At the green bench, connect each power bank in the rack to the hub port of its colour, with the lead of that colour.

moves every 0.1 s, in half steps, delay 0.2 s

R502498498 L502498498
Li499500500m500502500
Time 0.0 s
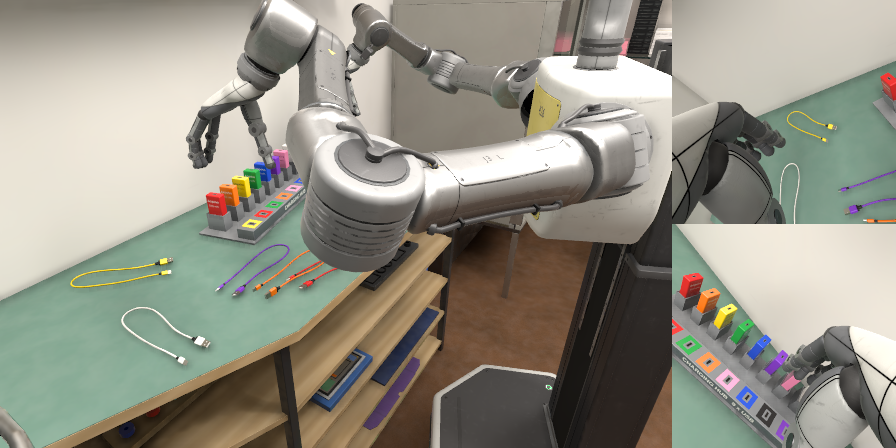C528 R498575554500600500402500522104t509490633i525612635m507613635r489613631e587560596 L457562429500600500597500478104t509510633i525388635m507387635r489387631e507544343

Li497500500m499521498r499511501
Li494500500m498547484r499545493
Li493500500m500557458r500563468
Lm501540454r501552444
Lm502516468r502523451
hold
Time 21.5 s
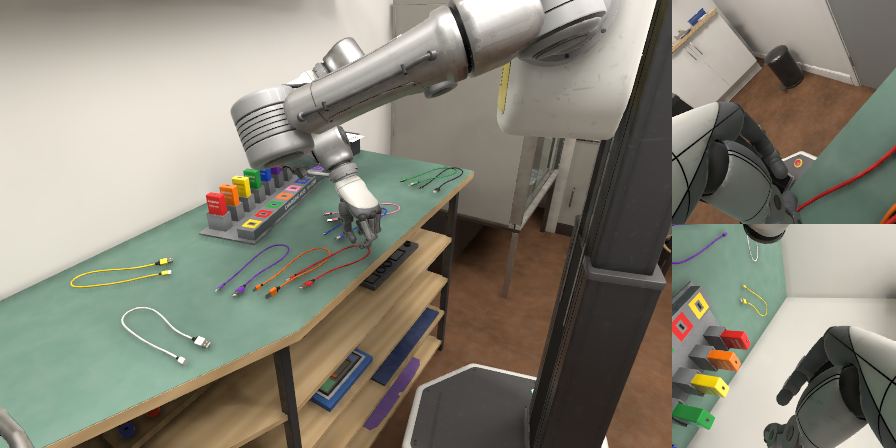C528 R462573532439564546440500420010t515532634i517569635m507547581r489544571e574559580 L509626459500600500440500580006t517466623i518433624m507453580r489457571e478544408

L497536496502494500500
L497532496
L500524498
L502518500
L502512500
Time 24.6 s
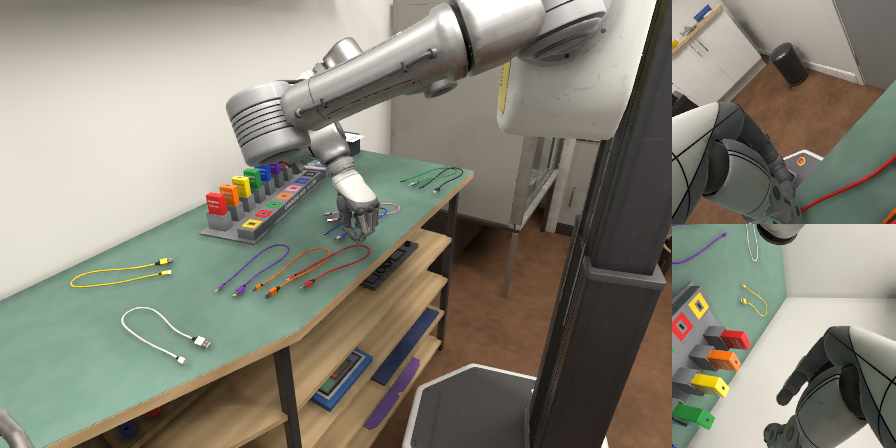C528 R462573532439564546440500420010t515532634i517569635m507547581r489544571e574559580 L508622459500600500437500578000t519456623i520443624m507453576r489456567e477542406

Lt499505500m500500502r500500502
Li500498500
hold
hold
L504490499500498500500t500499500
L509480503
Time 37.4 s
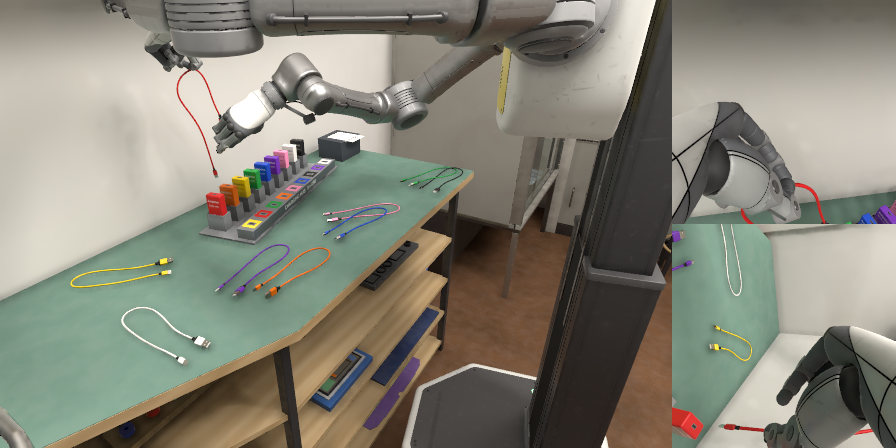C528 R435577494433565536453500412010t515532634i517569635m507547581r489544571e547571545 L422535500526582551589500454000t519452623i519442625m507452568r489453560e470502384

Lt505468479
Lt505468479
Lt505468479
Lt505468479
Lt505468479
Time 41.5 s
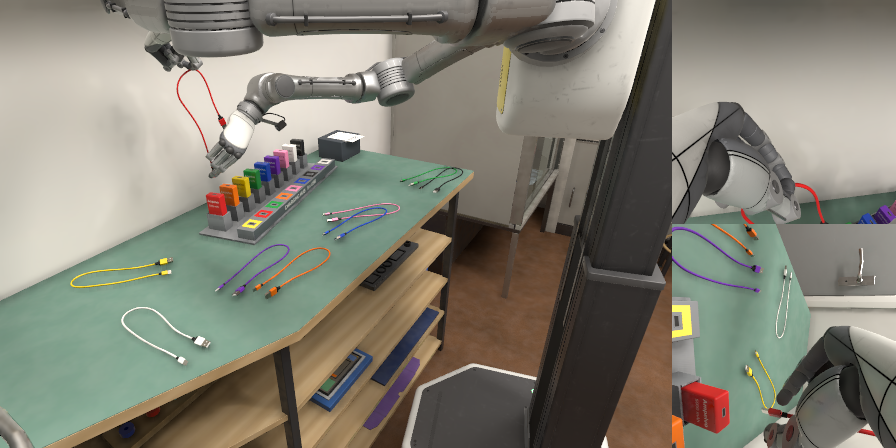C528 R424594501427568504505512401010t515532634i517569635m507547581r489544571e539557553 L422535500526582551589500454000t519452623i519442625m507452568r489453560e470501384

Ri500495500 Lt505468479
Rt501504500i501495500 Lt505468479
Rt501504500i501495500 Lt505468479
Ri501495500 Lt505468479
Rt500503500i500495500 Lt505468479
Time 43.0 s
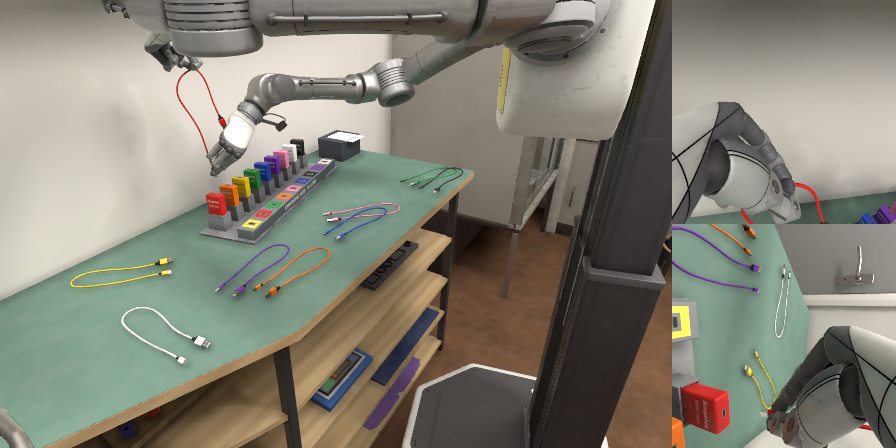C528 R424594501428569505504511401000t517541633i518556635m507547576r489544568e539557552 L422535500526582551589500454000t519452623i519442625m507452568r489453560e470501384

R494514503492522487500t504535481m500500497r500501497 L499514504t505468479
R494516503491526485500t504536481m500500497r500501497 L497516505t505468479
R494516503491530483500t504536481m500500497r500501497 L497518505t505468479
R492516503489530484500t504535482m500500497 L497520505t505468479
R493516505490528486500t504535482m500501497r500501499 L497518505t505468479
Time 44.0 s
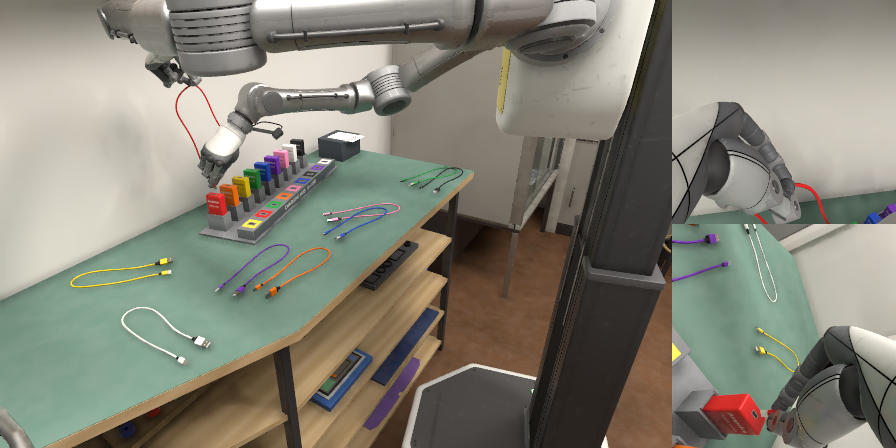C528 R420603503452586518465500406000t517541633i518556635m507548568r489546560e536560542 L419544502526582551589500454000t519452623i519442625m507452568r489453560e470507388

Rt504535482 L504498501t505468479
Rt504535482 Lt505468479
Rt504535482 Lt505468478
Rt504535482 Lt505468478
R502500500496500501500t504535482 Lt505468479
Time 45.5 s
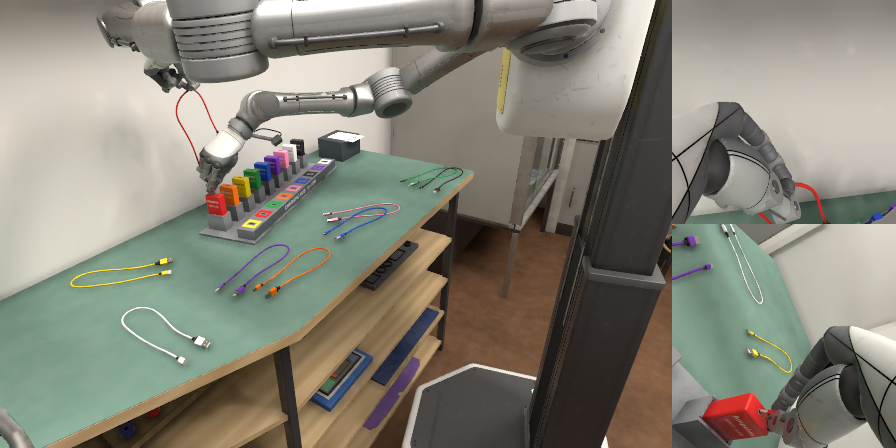C528 R418606504452587508462488408000t517541633i518556635m507548568r489547560e536561541 L417546502526582551589500454000t519452623i519442625m507452568r489453560e470509389

R506502499507496519500t504535482 Lt505468478
R510502498507498519500t504535482 L506498499t505468478
R510502498507498519500t504535482 Lt505468479
R510504498508496521500t504535482 L506500499t505468479
R510506498508492521500t504535482 L506500499t505468479
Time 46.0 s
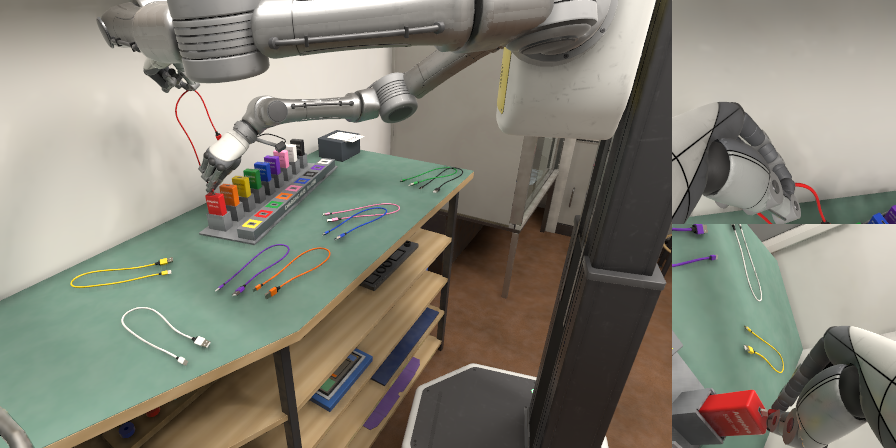C528 R418606504441580511466487407000t517541633i518556635m507548568r489547560e540565542 L417546502526582551589500454000t519452623i519442625m507452568r489453560e470509389

R510508498507492519500t504535482 L506500499t505468479
R508510499505498515500t504535482 L506502499t505468479
R506510499501504508500t504535482 Lt505468478
R504508497t504535482 Lt505468478
Rt504535482 L502500502t505468479
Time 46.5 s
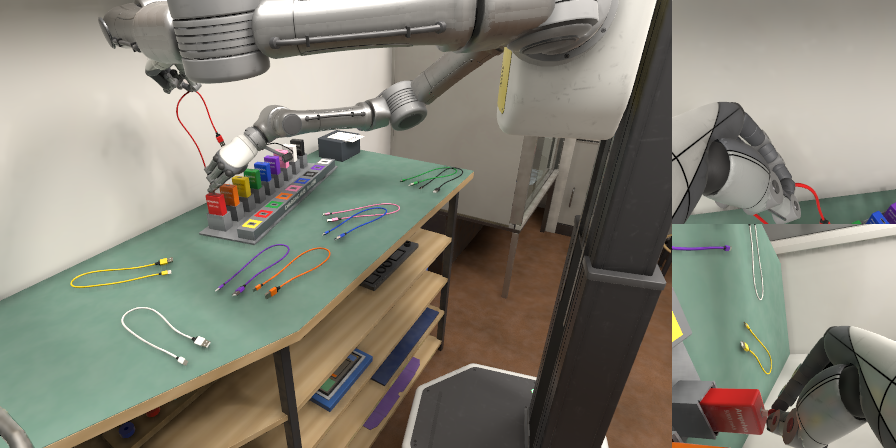C528 R420606503428569512472488405000t517541633i518556635m507548568r489547560e546571543 L418547502526582551589500454000t519452623i519442625m507452568r489453560e470509388

Rt504535482 L502500502t505468479
R502506500500500500500t504535482 Lt505468479
Rt504535482 Lt505468479
Rt504535482 Lt505468479
R504508499t504535482 Lt505468478
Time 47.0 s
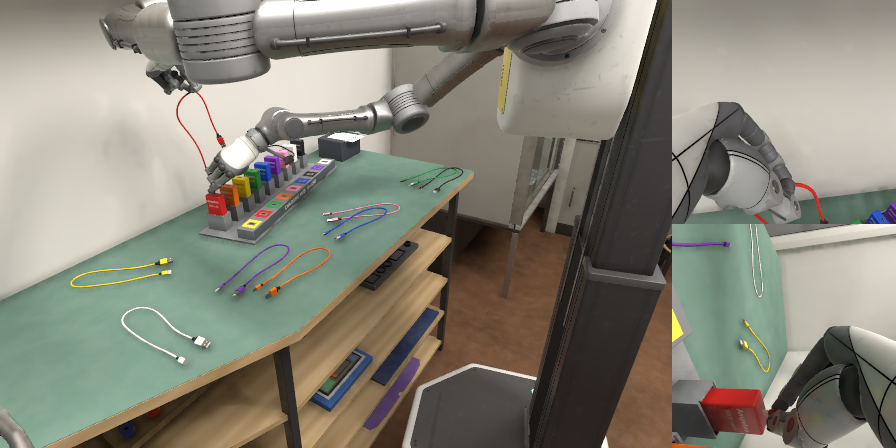C528 R420607503427567514471487405000t517541633i518556635m507548568r489547560e547572543 L418547502526582551589500454000t519452623i519442625m507452568r489453560e470509388

R504510499t504535482 Lt505468478
R504512499498498498500t504535482 Lt505468479
R504514499495498497500t504535482 Lt505468479
R504516501t504535482 Lt505468479
R504518501t504535482 Lt505468479
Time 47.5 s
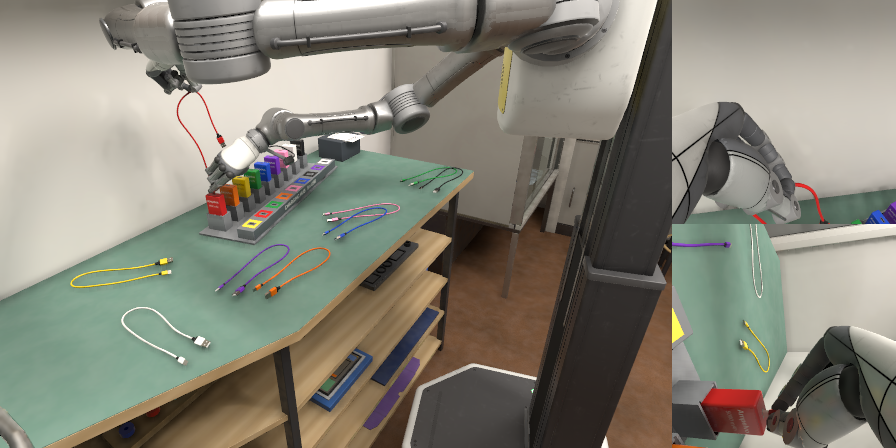C528 R420607503426566513471487405000t517541633i518556635m507548568r489547560e547572543 L419547502526582551589500454000t519452623i519442625m507452568r489453560e470509388

R504520499498498498500t504535482 Lt505468479
Rt504535482 Lt505468478
Rt505535482 Lt505468478
Rt505535482 Lt505468479
Rt505535482 Lt505468479
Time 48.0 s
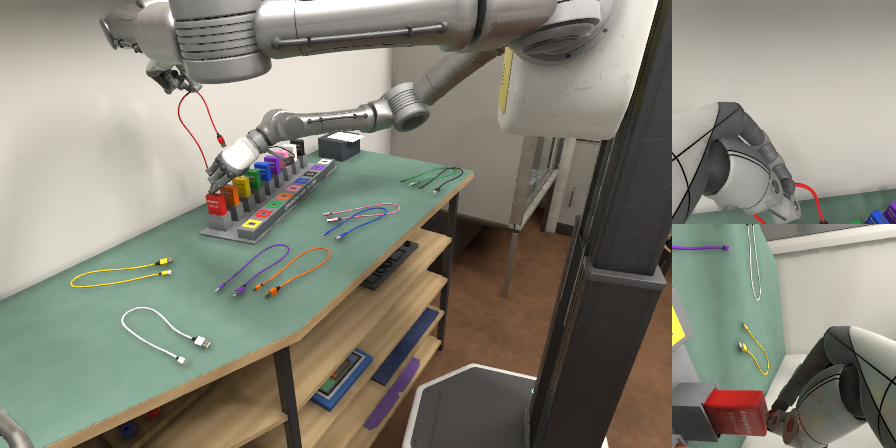C528 R420607503426567511472485405000t517541633i518556635m507548568r489547560e547572544 L419547502526582551589500454000t519452623i519442625m507452568r489453560e470509388

Rt505535482 Lt505468479
Rt505535482 Lt505468479
Rt505535482 L498500500t505468479
Rt505535482 Lt505468478
Rt505535482 Lt505468478
Rt505535482 Lt505468479
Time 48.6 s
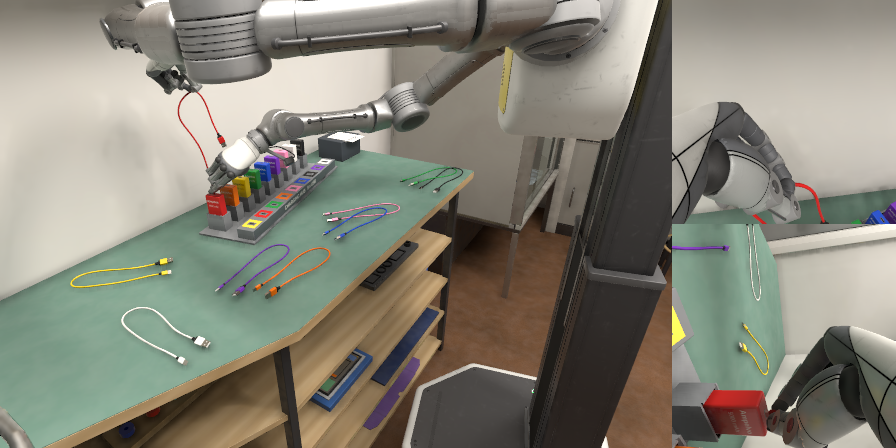C528 R420607503426567511472485405000t517541633i518556635m507548568r489547560e547572544 L418547502526582551589500454000t519452623i519442625m507452568r489453560e470510388

Rt505535482 Lt505468479
Rt505535482 Lt505468479
R502518500t505535482 Lt505468479
R504520501t505535482 Lt505468479
R504522501497500496500t505535482 Lt505468478
R504524499t505535482 Lt505468478
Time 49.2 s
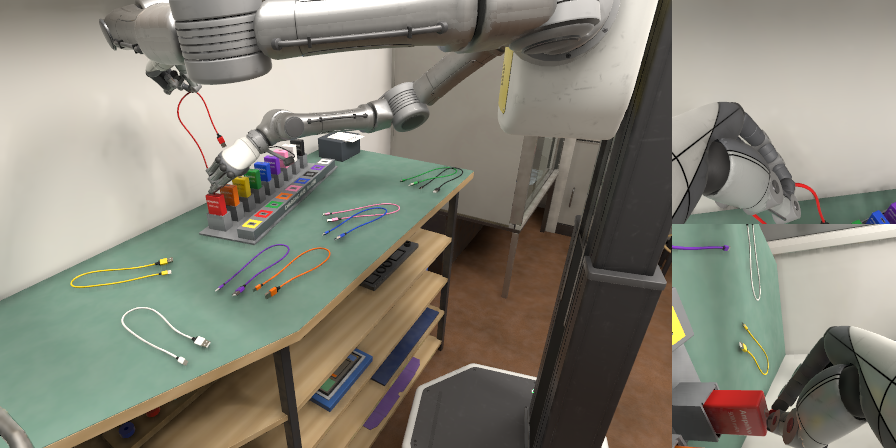C528 R420607503426567511472485405000t517541633i518556635m507548568r489547560e547572544 L418547502526582551589500454000t519452623i519442625m507452568r489453560e470510389

Rt505535482 L500500500t505468479
R504524501499498496500t505535482 Lt505468479
Rt504535482 Lt505468479
R502520500t504535482 Lt505468479
Rt504535482 Lt505468479
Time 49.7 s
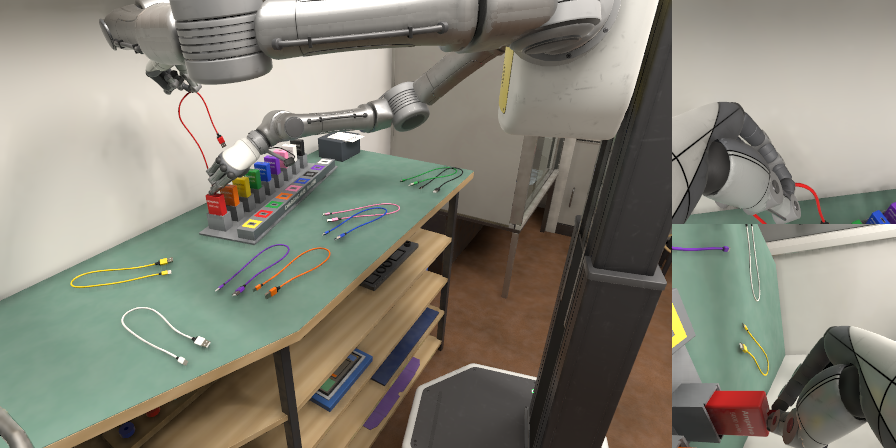C528 R420608503426567510473484405000t517542633i518556635m507548568r489547560e547571544 L418547502526582551589500454000t519452623i519442625m507452568r489453560e470510389

R504514499502502498500t504535482 Lt505468478
R504506497504504499500t504535482 Lt505468478
R504504497t504535482 Lt505468479
R504506499t505535482 Lt505468479
R504510499500496500500t505535482 Lt505468479
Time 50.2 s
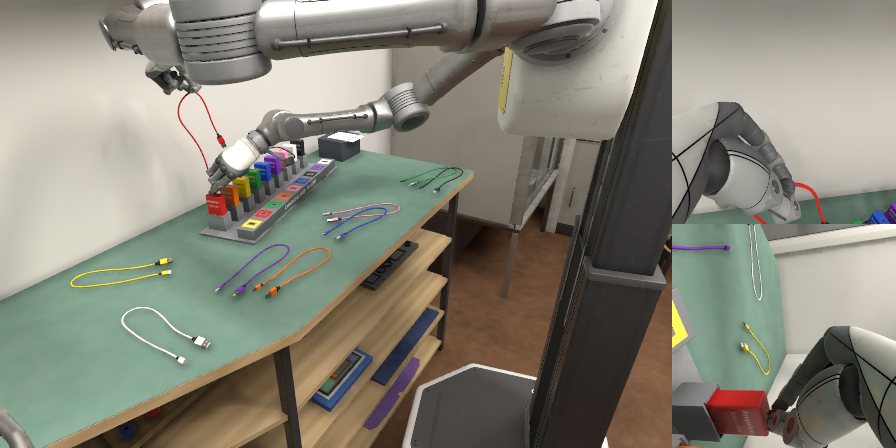C528 R420608503427567511472485405000t517541633i518556635m507548568r489547560e547572543 L418547502526582551589500454000t519452623i519442625m507452568r489453560e470510389

R506514499504494501500t505535482 Lt505468479
R504516499500498498500t505535482 Lt505468479
R500518502489504492500t505535482 Lt505468478
R500522502t505535482 Lt505468478
R504526499499498496500t504535482 Lt505468479
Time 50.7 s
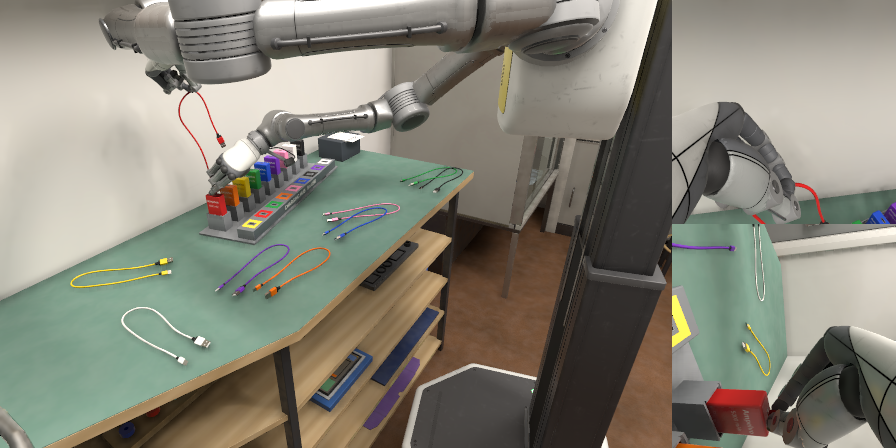C528 R420608503426566511474486405000t517541633i518556635m507548568r489547560e547571544 L418547502526582551589500454000t519452623i519442625m507452568r489453560e470509388

R504528499504496497500t504535482 Lt505468479
Rt504535482 Lt505468479
Rt504535482 Lt505468479
Rt504535482 Lt505468479
Rt504535482 Lt505468478
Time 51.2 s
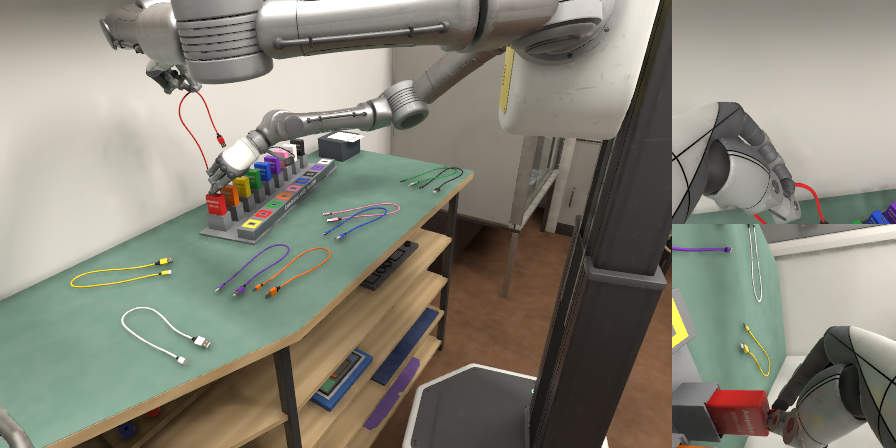C528 R420608503426567510473485405000t517542633i518556635m507548568r489547560e546571544 L419547502526582551589500454000t519452623i519442625m507452568r489453560e470510389

Rt504535482 Lt505468478
Rt504535482 Lt505468479
Rt504535482 L498502500t505468479
Rt504535482 Lt505468479
Rt504535482 L498500500t505468479
Rt504535482 Lt505468479
Rt504535482 Lt505468478
Rt504535482 Lt505468478
R504518497502502498500t504535482 Lt505468479
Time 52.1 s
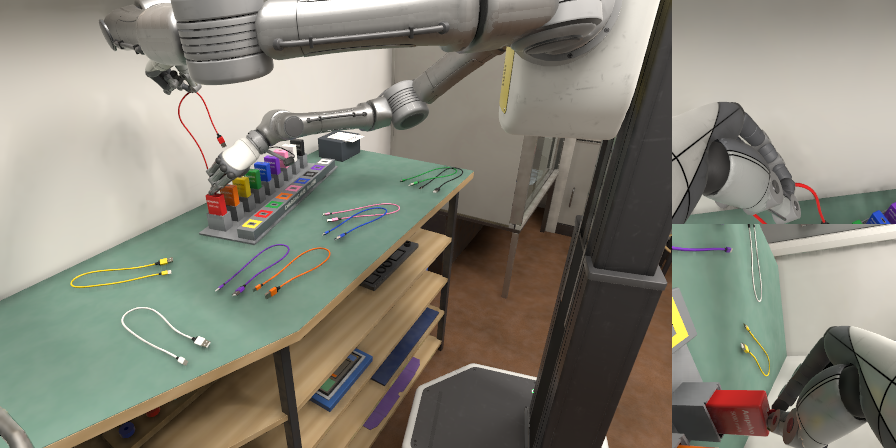C528 R420608503426567510473485405000t517542633i518556635m507548568r489547560e546571544 L418547502526582551589500454000t519452623i519442625m507452568r489453560e470510389

R504508497504504499500t503526489i506473487 Lt505468479
R504500497502504500500t501508497i502492497 Lt505468479
R504496497t500499500i500500499 Lt505468479
R504496497500502500500i500500499 Lt505468479
Ri499500500 Lt505468478
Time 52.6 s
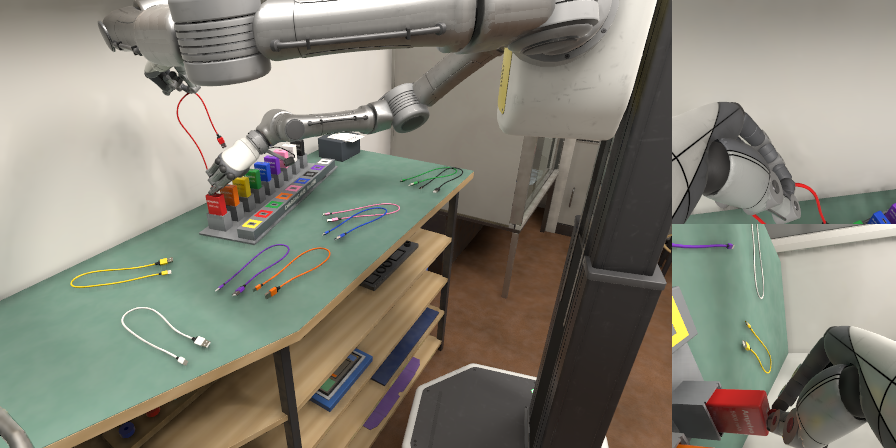C528 R420608503427567513472487405000t517541633i518557636m507548568r489547560e547572543 L418548502526582551589500454000t519452623i519442625m507452568r489453560e470510389

Rt500500499i500501500 Lt505468478
Rt500498500i500502500 Lt505468479
Rt499493500i499509499m500500502r500499504 Lt505468479
Rt498490501i498511500m500499508r500497507 Lt505468479
Rt499493501m500500506r500497507 Lt505468479
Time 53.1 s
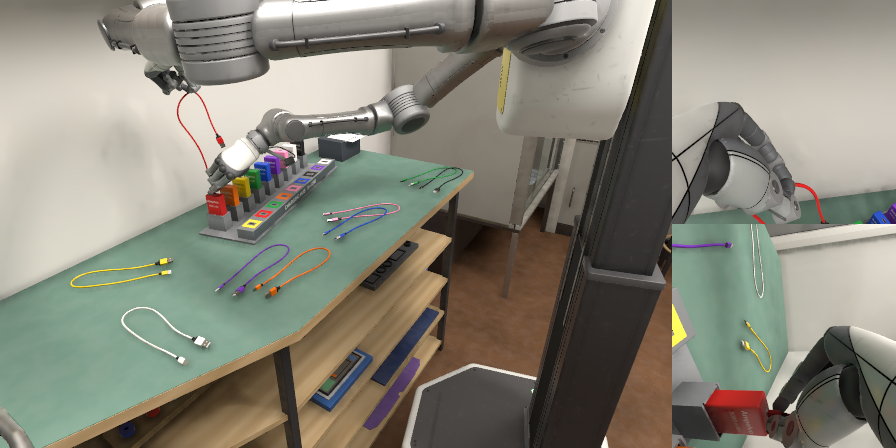C528 R420607503427567514470487405000t517538633i518559635m507548568r489547560e548573543 L418547502526582551589500454000t519452623i519442625m507452568r489453560e470509388

Rt500498500i500503500m500497505r500499506 Lt505468479
Rt500501500m500498504r500500504 Lt505468478
Rm500499504r500500503 Lt505468478
Lt505468479
Rt500501500m500501502 Lt505468479
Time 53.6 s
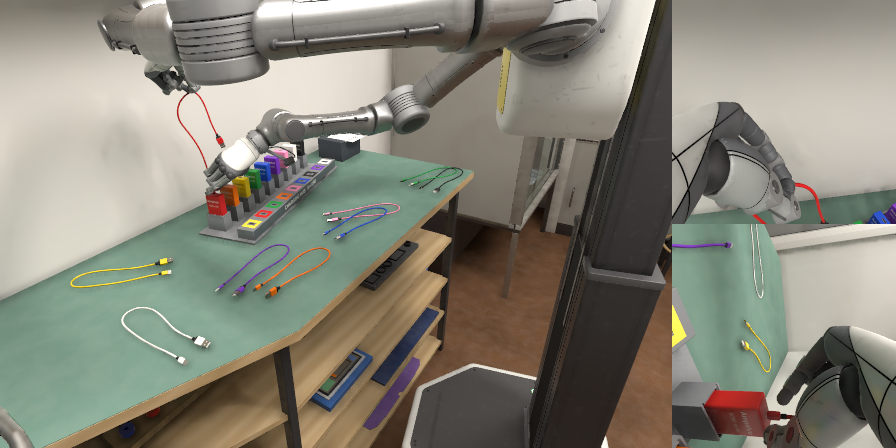C528 R420607503427567514470487405011t515531634i517569635m507546576r489544569e548573543 L418547502526582551589500454000t519452623i519442625m507452568r489453560e470509388

Lt505468479
Rm500501502 Lt505468479
Lt505468479
Lt505468478
L506498501t505468478
L508496501t505468479
Lt505468479
Lt505468479
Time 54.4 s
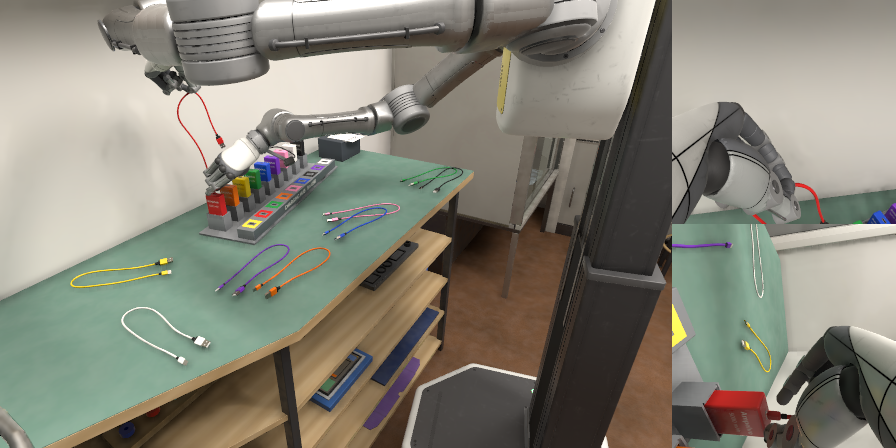C528 R420607503427567514470487405010t515532634i517569635m507547580r489543571e548573543 L418547502526582551589500454000t519452623i519442625m507452568r489453560e470509388

Lt505468479
Lt505468479
R504498499504502499500 Lt505468478
R504498499510506500500 Lt505468478
R504496497514510500500 Lt505468479
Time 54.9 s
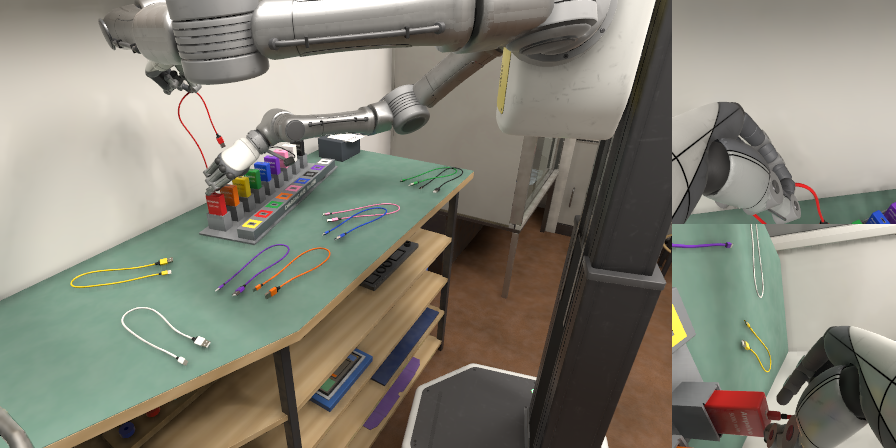C528 R420608503427567514470487405010t515532634i517569635m507547580r489543571e548573543 L418547502526582551589500454000t519452623i519442625m507452568r489453560e470509388

R504494497518512499500 Lt505468479
R504496497516510501500 Lt505468479
R504498501508506501500 Lt505468479
Lt505468479
R502498502 Lt505468478
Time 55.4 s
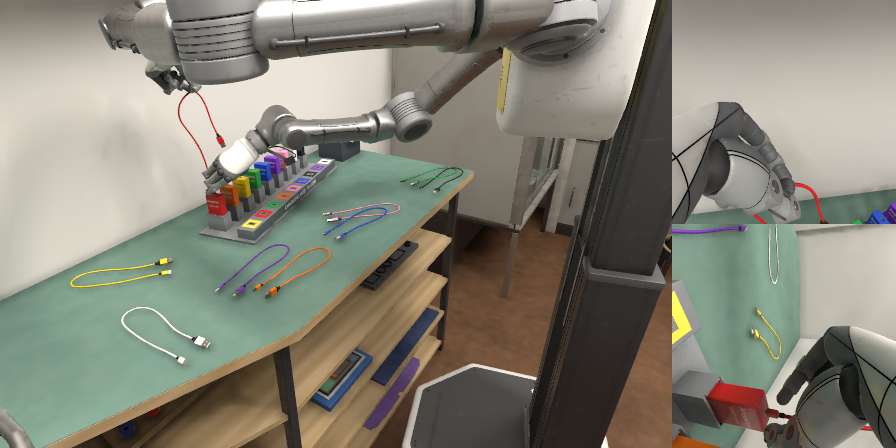C528 R421607503429564529463500407010t515532634i517569635m507547580r489543571e548576536 L418547502526582551589500454000t519452623i519442625m507452568r489453560e470509388

Rt500502500i499499500 Lt505468478
Rt501504500i500497500 Lt505468479
Lt505468479
Rt500504500i500496500 Lt505468479
Rt500503500i500497500 Lt505468479
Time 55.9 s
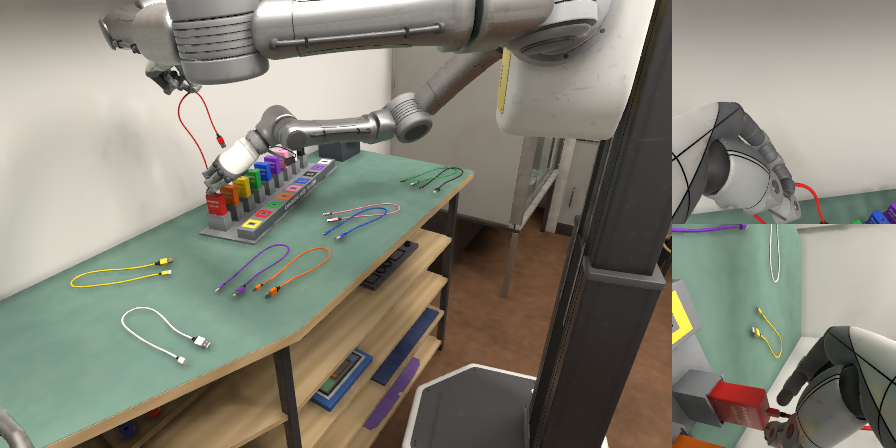C528 R421607503429564529462500407007t516534634i517568635m507547580r489543571e548577536 L418547502526582551589500454000t519452623i519442625m507452568r489453560e470509388

Rt500503500i500496500 Lt505468479
Rt500503500i500496500 Lt505468478
Rt500504500i500496500 Lt505468478
Ri501496500 Lt505468479
Rt501504500i501496500 Lt505468479
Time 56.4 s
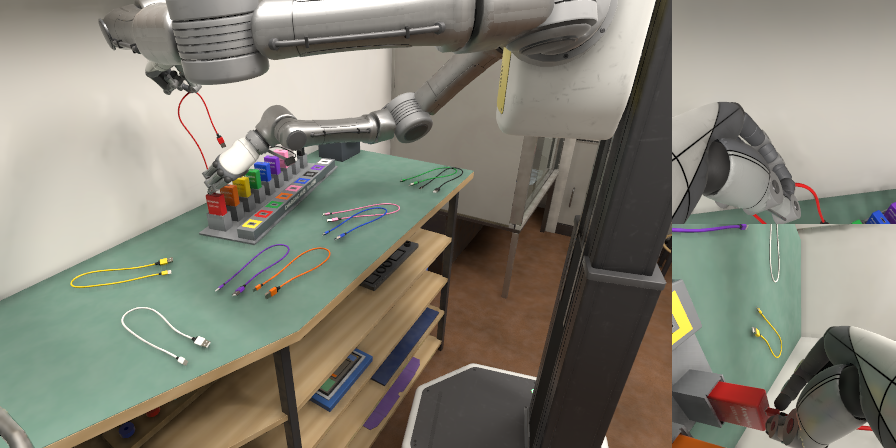C528 R421607503429564529462500407000t517539634i517562635m507547580r489543571e548577536 L418547502526582551589500454000t519452623i519442625m507452568r489453560e470509388

Rt500502499 Lt505468479
Rt502517494i503484493m500500498r500500498 Lt505468479
Rt503530485i505471484m500500496r500500497 Lt505468479
Rt505536481i507466479r500500497 Lt505468478
Rt504535481m500500497r500500497 Lt505468478
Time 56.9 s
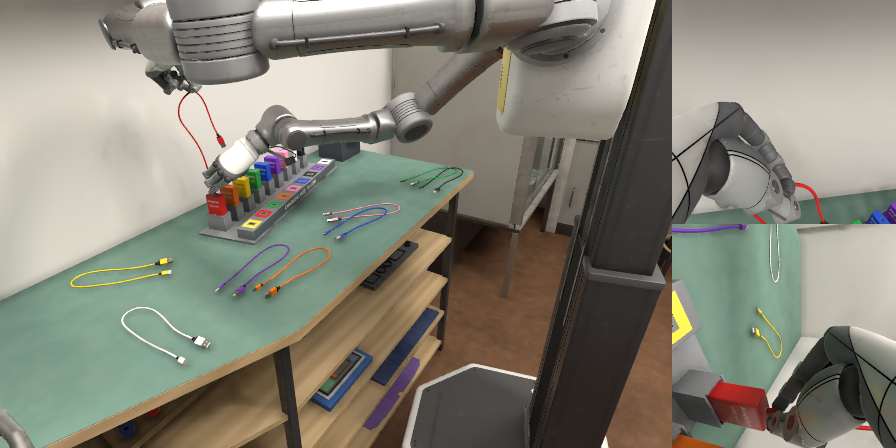C528 R421607503429564529462500407000t517542634i518559636m507547580r489543570e548577536 L418547502526582551589500454000t519452623i519442625m507452568r489453560e470509388

Rt504535482m500500497r500500497 Lt505468479
Rt504535481i507466480m500500497r500500497 Lt505468479
Rt504535481m500500497r500501497 Lt505468479
Rt504535481m500500497r500501497 Lt505468479
R502498502500498498500t504535482m500500497r500501497 Lt505468479
R500500502497492494500t504534482m500500497 Lt505468478
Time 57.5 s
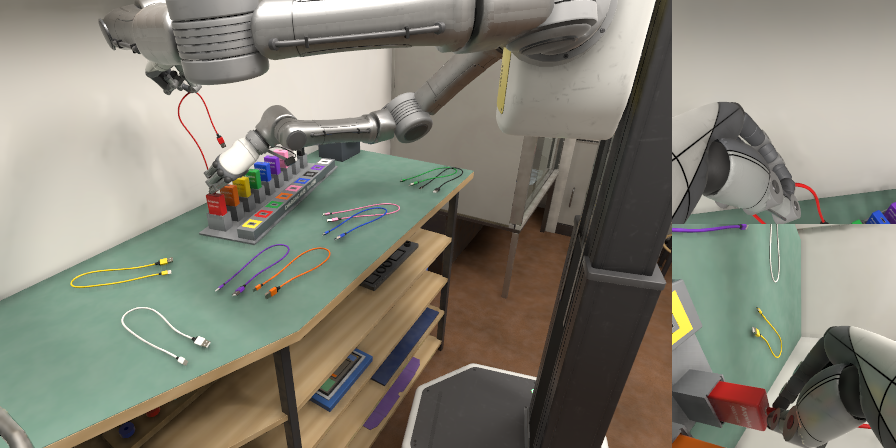C528 R421607503429564529462500407000t517543633i518558635m507547573r489544564e548577536 L418547502526582551589500454000t519452623i519442625m507452568r489453560e470509388

R501504504495488493500t504534482m500500497r500501498 Lt505468478
R503506504495492495500t504535482m500501497 Lt505468479
R503510504495496497500t504535482r500502499 Lt505468479
R502512502t504535482 Lt505468479
R502514502497498496500t504535482 Lt505468479
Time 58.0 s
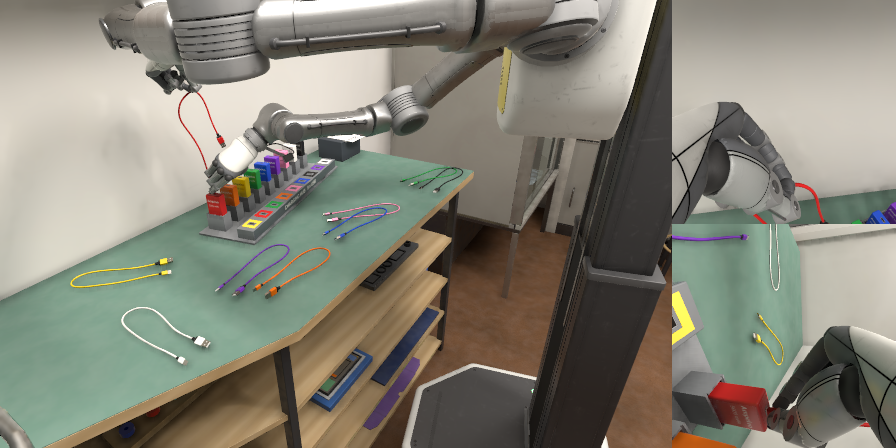C528 R420607504430568523468499405000t517543633i518558635m507548569r489545561e546573540 L418547502526582551589500454000t519452623i519442625m507452568r489453560e470509388

R502518502t504535482 Lt505468478
R503520504t504535482 Lt505468478
R503518504498500498500t504535482 Lt505468479
Rt504535481 Lt505468479
Rt504535481 Lt505468479
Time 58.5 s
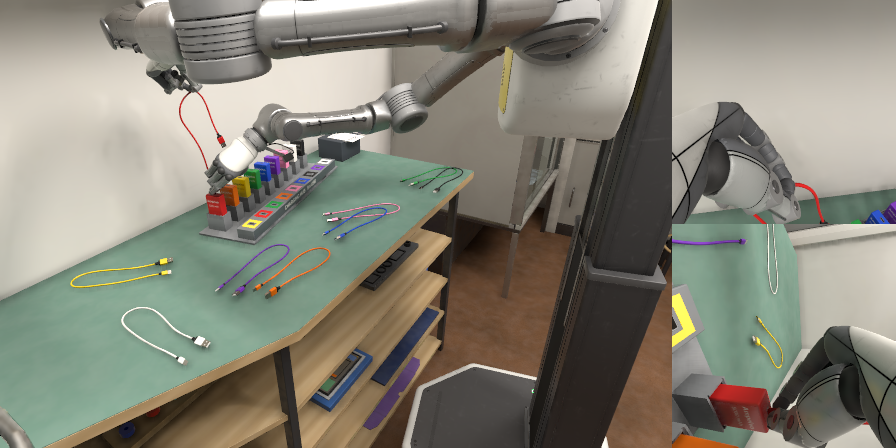C528 R420608504430568521469497405000t517543633i518558635m507548568r489547560e545572541 L419547502526582551589500454000t519452623i519442625m507452568r489453560e470509388

Rt504535481 Lt505468479
Rt504535482 Lt505468478
Rt504535482 Lt505468478
Rt504535482 L498500500t505468479
Rt504535482 Lt505468479
Rt504535482 Lt505468479
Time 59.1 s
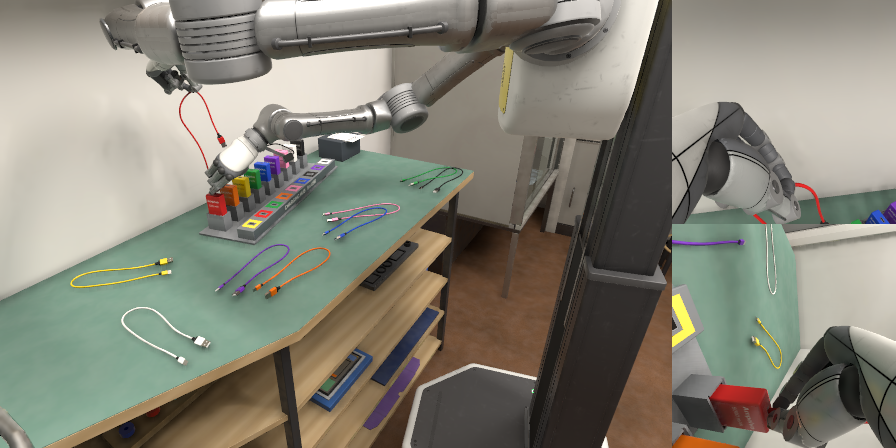C528 R420608504430568520469496405000t517543633i518558635m507548568r489547560e546572541 L419547502526582551589500454000t519452623i519442625m507452568r489453560e470510388

Rt504535482 Lt505468479
Rt504535482 Lt505468478
Rt504535482 Lt505468478
R502512500502500498500t504535482 Lt505468479
R502506500504502497500t503530485i506470484 Lt505468479
R502502500506504499500t501513495i502487495 Lt505468479
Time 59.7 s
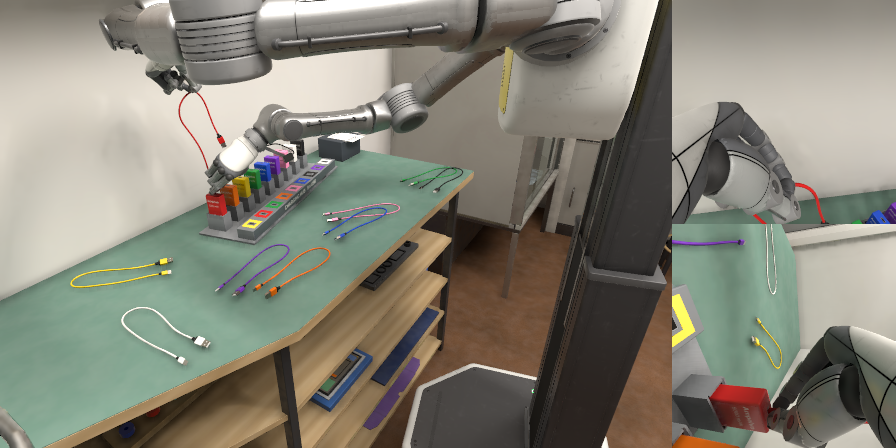C528 R420608504430568520469496405000t517543633i518558635m507548568r489547560e546572541 L418547502526582551589500454000t519452623i519442625m507452568r489453560e470510389

R502500500t500499500i500501500 Lt505468479
R502498498 Lt505468478
Lt505468478
Rt500500499i500500499 Lt505468479
Rt500499500i500502500 Lt505468479
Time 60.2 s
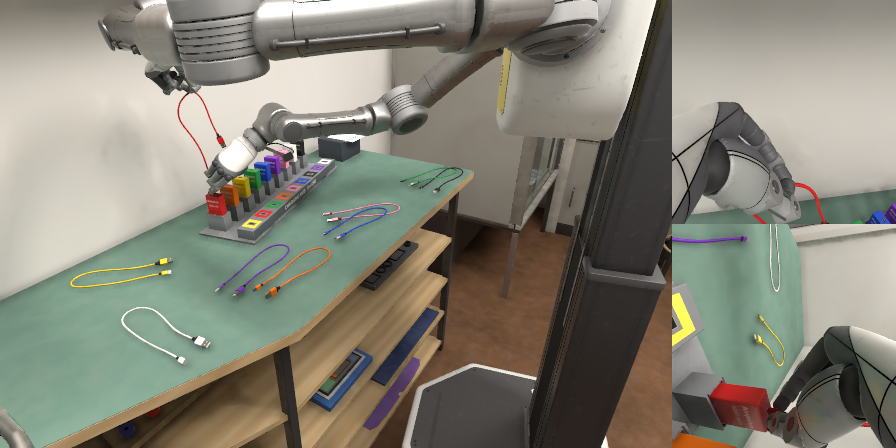C528 R420607503431568523468499405000t517541634i518560635m507548568r489547560e546572540 L418547502526582551589500454000t519452623i519442625m507452568r489453560e470510388

Rt499494500i499506500m500500502r500499502 Lt505468479
Rt498490500i498511500m500499505r500498506 Lt505468479
Rt499492500i499507500m500497506r500497507 Lt505468478
Rt499496501m499499507r500498507 Lt505468478
Rr500499505 Lt505468479
Rm500501505 Lt505468479
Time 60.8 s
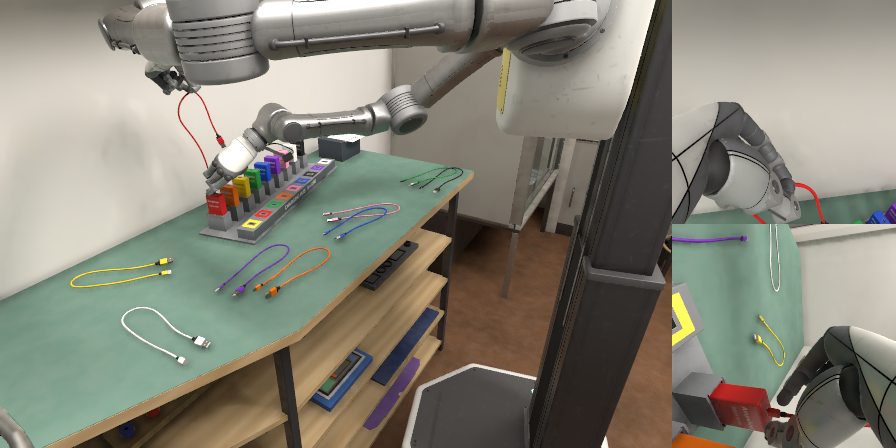C528 R420608503431568523468499405010t516532634i516570635m507547572r489545566e546572540 L418547502526582551589500454000t519452623i519442625m507452568r489453560e470509388

Rm500500502r500500502 Lt505468479
Rm500500502 Lt505468479
Rm500500502 Lt505468478
Lt505468478
Lt505468479
Lt505468479
Lt505468479
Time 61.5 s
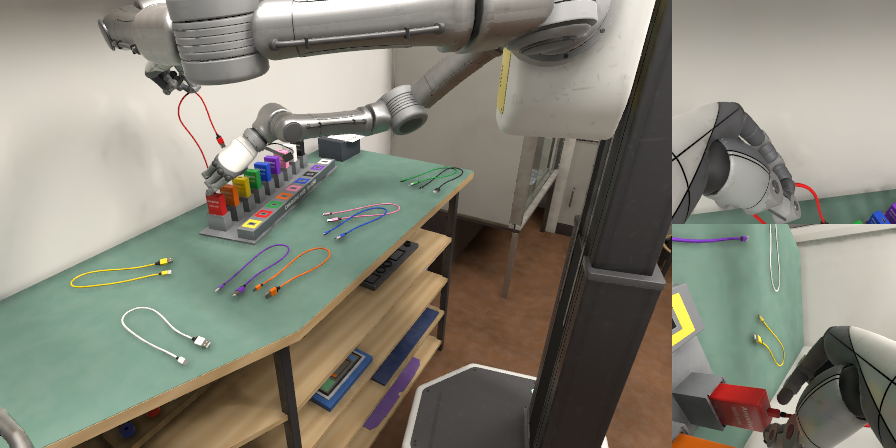C528 R420608503431568523468499405011t515531635i517570635m507546580r489544571e546572540 L418547502526582551589500454000t519452623i519442625m507452568r489453560e470509388

L506496501t505468479
Lt505468478
Lt505468478
Lt505468479
Lt505468479
R506498499 Lt505468479
R512494498 L508498499t505468479
R519486495 L513498496t505468478
R533478491 L519498493t505468478
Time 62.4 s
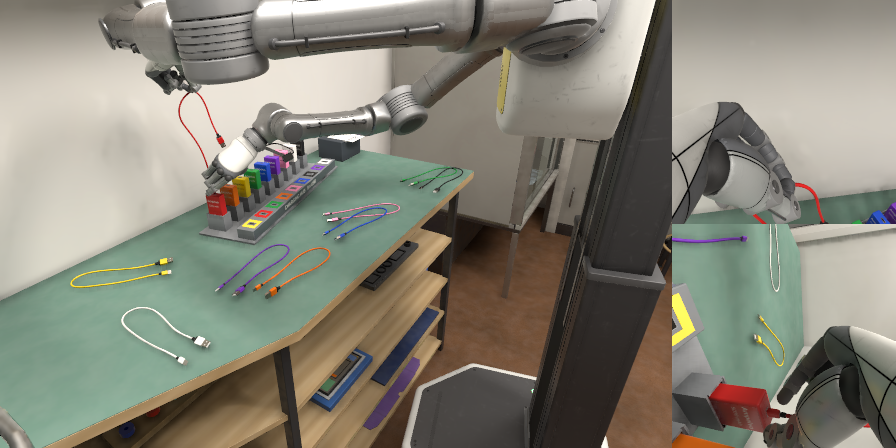C528 R420608503431568523468499405011t515531635i517570635m507547580r489544571e546573540 L418547502526582551589500454000t519452623i519442625m507452568r489453560e470509388

R545470489502502502500 L521498491t505468479
R557462489503504504500 L523500490t505468479
R567452487503504506500 L525500492t505468479
R573446490503506506500 L523498492t505468479
R574440496503506508500e543528503 L519498493t505468479
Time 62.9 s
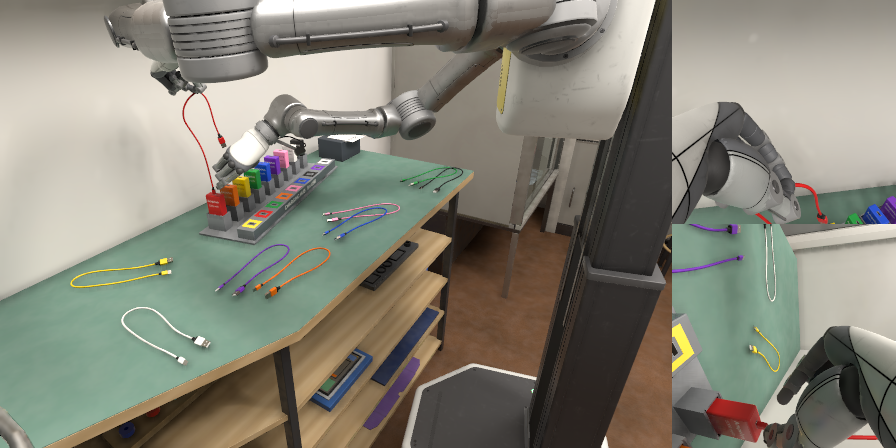C528 R428602501430567524467500406011t515531635i517570635m507547580r489544571e553578542 L422547500526582551589500454000t519452623i519442625m507452568r489453560e470508384

R571438501503508508500 L515500495t505468478
R562432506504510510500 L510498496t505468478
R543426515506510509500 Lt505468479
R528424522506510509500 L504498499t505468479
R514428526506510509500 Lt505468479
